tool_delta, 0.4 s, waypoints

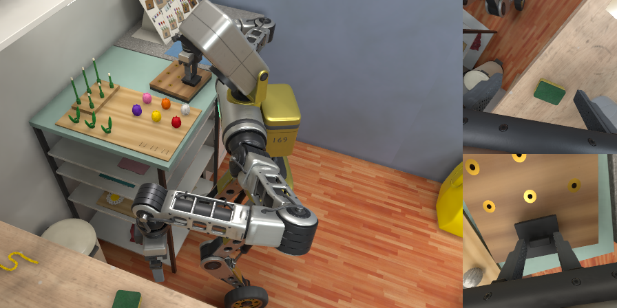R -120 985 1346, 0 100 0, 45 0 89, 42. L -129 847 447, 0 100 0, 11 0 -99, 110. Base. Camera 1056, 4 74 67, 100 -5 0

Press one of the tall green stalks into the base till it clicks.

R532479472500507500497 L500500500 B500500500
